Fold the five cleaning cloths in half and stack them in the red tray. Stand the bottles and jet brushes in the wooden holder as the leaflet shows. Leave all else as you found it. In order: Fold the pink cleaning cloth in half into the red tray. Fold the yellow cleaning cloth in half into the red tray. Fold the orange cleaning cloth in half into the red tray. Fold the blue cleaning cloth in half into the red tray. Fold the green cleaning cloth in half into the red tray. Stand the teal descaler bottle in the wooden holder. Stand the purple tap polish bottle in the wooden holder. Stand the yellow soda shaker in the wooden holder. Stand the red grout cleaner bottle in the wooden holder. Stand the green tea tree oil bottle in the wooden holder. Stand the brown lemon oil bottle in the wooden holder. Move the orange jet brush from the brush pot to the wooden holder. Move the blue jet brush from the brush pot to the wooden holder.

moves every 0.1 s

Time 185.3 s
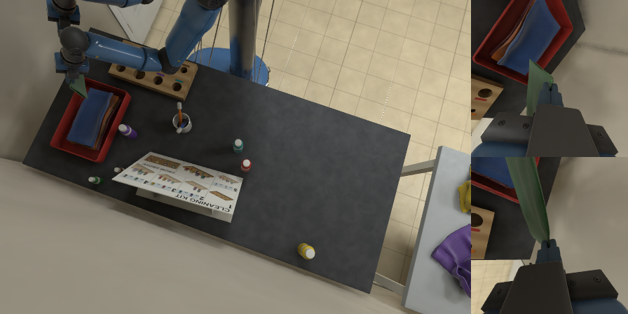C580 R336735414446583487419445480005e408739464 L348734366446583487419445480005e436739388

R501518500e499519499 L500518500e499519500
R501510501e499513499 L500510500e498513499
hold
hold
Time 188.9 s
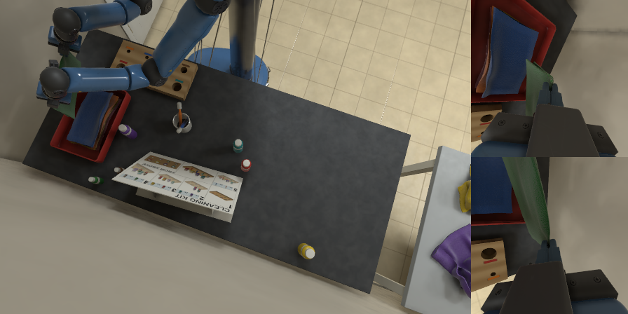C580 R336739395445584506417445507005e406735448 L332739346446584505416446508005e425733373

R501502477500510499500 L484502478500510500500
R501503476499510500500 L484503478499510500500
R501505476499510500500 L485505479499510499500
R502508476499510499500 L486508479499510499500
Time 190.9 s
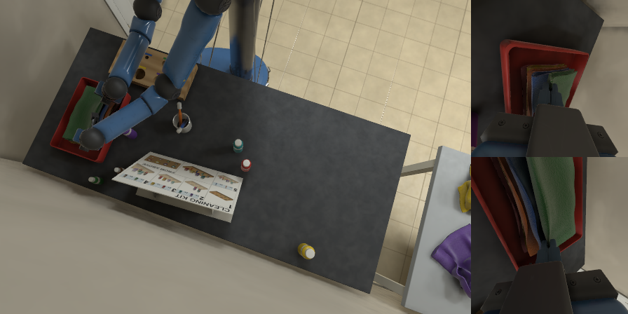C580 R360775368444581521424441527005e418724431 L343775321444581520424441527005e437736361

R515512495500500502500 L515512495501500502500
R511509496500500502500 L512509497
R508506497 L508506498500500501500
R505503499 L504503498
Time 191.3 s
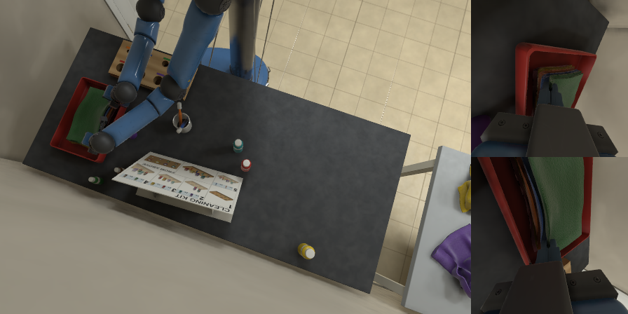C580 R366780366442579521426439527005e421724430 L349780319442579521426439527005e441739361

R502501500500500500500
hold
hold
R500499500500500500510 L500499500500500500510
R500499500500500500508 L500499500500500500507
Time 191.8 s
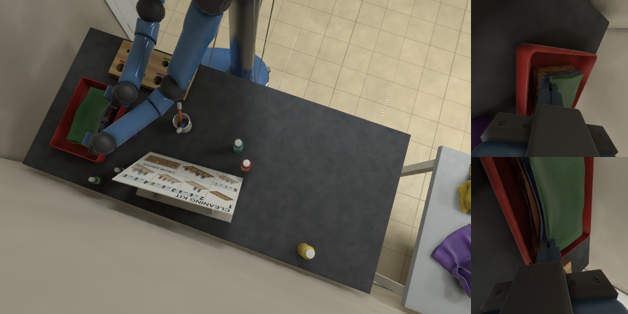C580 R366780366442579521426439527005e422724430 L349780319442579521426439527005e441739361

hold
hold
R500499500
hold
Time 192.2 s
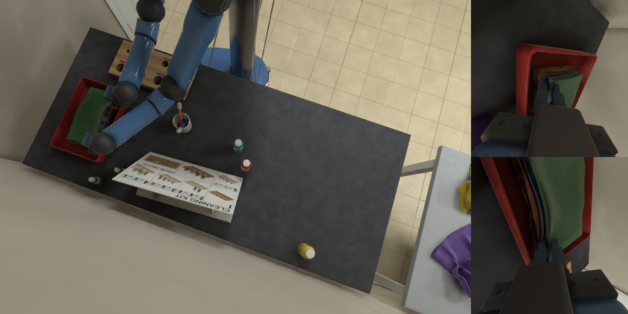C580 R366780366442579521426439527013e422724430 L349780319442579521426439527012e441739361

R500499500500500500507 L501499501500500500508
R501498501 L501498501
R501497500500500500512 L501496500500500500513
R502496500 L502495499
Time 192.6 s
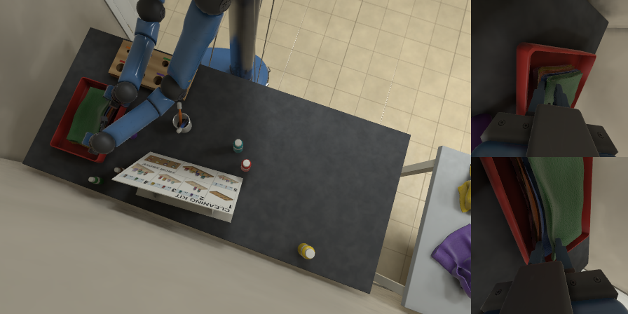C580 R366779365442579521426439527025e422724430 L349779319442579521426439527025e442739361

R503494499500500500504 L503494499500500500507
R504493499 L504493499
R505491498500500500505 L505492499500500500506
R505490499 L505490499
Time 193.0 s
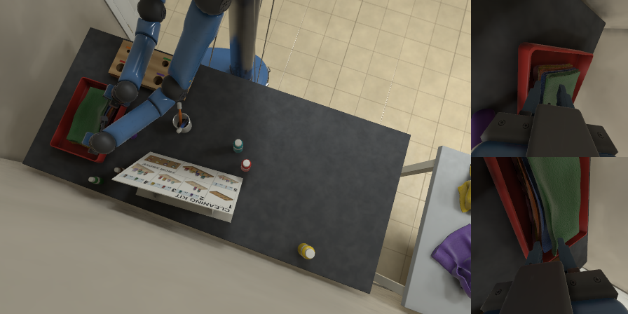C580 R368775365442579521426439527034e422724430 L351775318442579521426439527034e442740361

R505488499500500500504 L505488499500500500503
R503486501 L504485500
R499483504500500500507 L503483502500500500508
R493479511 L505479504
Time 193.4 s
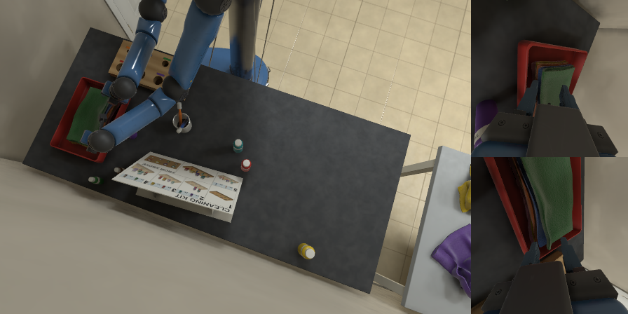C580 R368768366442579520426439527045e423725431 L353769319442579521426439527045e443740361

R489477518500501500505 L508475506500501500505
R487480522498501499500 L511478507497501499500
R486485523495502498503 L512483506494502497500
R488490519491503496500 L510488505491503495500
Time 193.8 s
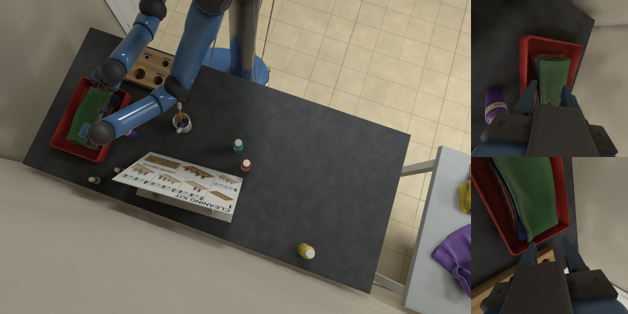C580 R363760375445582517425443532053e421732438 L358760321445582516425443532050e444741362

R491494514488504494503 L508493503488504494505
R491496512486505494500 L508495503487504494500
R491496512486505494503 L509494502486504494503
R491497513486505494500 L509494502486504493500
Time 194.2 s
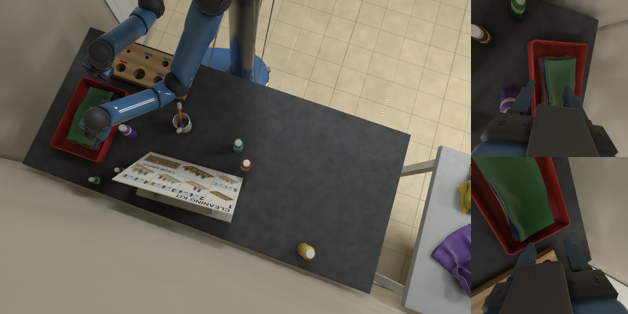C580 R359759380452588504423456546059e417738446 L361757322452588504423456546058e443743366

R490497515486505494503 L510495502486504493503
R489496516486504493500 L510495503486505493500
R488496516487504493503 L511495503486505493503
R488497517487505494500 L511495503486504494500
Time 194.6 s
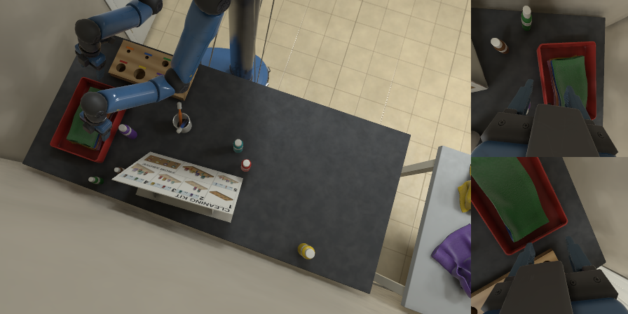C580 R354757388462591485424478560065e414742454 L366755323462591485423478560064e443744371

R488497517486505494500 L511495503487503494500
R489497516487504494500 L510495502488503494500
R489497515489503495503 L509496502489503494504
R491498512492503496500 L508497502491503496500
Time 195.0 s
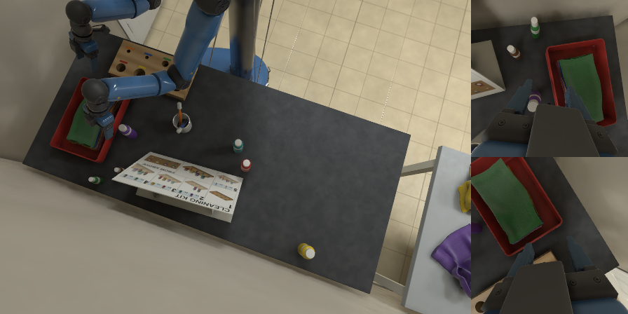C580 R349756395468590470426496567068e411746463 L371753324468590470425496566068e444747375

R494499509495502497500 L505498502494502497500
R497499504497501499500 L503499501497501498500
hold
hold
hold
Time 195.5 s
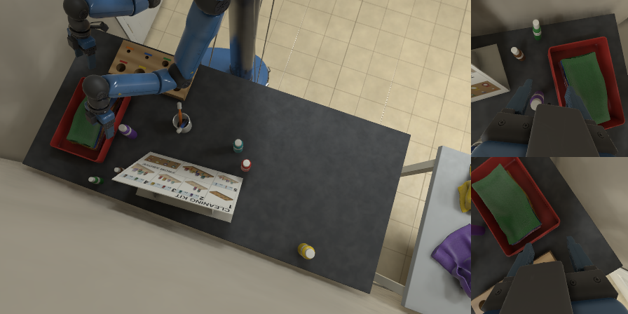C580 R348756397469589467427500569068e411747466 L372753324470589466426500567068e445748377

R500498500 L500497500
R500492501e500493500 L500492500e500493500
R500484501e500484500 L500484500e501484500
R501477500e500479500 L501478500e500479500
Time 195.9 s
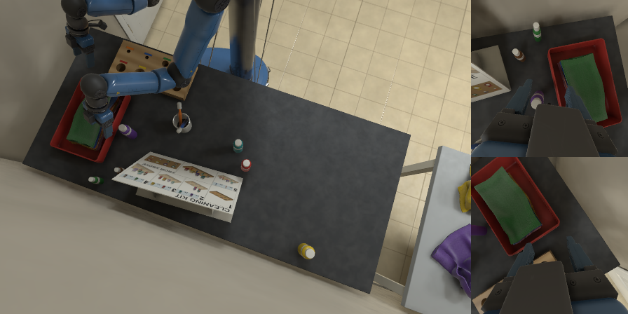C580 R348752397469589467427500569068e411744465 L372749324470589467426500567068e445744377

R501474500e498478498 L501474500e498478499
R500476500e499479499 L500476500e499479499
R500479500e500480500 L500479500e500480500
R500481500e500480500 L500481500e501481501
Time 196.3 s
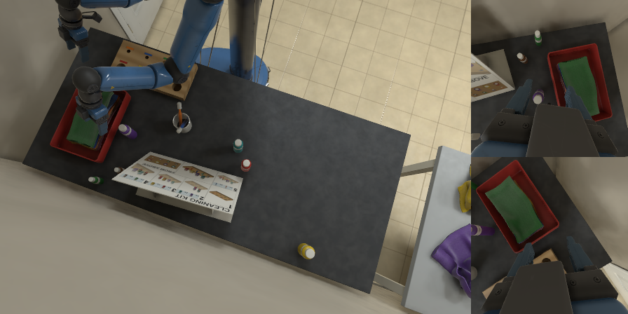C580 R348742397469589467427500569068e410734465 L372739324470589467426500567068e444734376

R500480500e500480500 L500480500e500480500
R500480500e500480500 L500480500e500480501
R500483500e501481502 L500483500e502481501
R500489500e502485503 L500489501e503485502
